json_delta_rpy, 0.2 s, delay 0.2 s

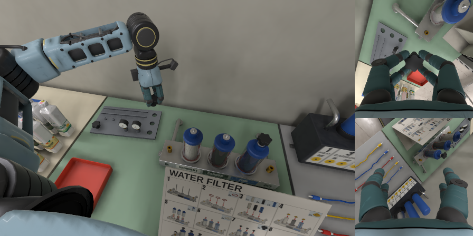R 375 -435 1254, 12 47 -88, 34 81 48, 112, tips 19 -66 131, 19 66 131, -19 66 131, -19 -66 131. L 461 283 1120, 0 1 -100, -69 -73 -1, 17, tips 19 16 130, 19 -16 130, -19 -16 130, -19 17 130. Base. Head 25 50. Camera 123 32 1507, 58 27 -76, 42 -91 0

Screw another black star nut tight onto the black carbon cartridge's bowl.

{"right": {"position": {"x": 0.0, "y": -0.4, "z": -0.1}}, "left": {"position": {"x": 3.5, "y": -47.9, "z": -0.6}, "rotation": {"roll": -0.1, "pitch": 0.1, "yaw": 4.5}, "grip": 0.02}}
